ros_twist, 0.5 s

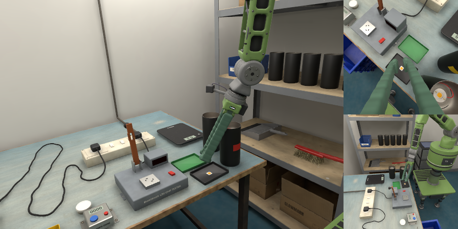R 291 -523 84, 31 -29 -91, -66 -75 1, 16. Camera 763 63 502, -47 -82 -33, -85 52 -7

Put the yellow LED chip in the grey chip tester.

twist: {linear: {x: -0.003, y: 0.002, z: -0.071}, angular: {x: -0.01, y: 0.01, z: -0.03}}
gripper: {position: 0.016}
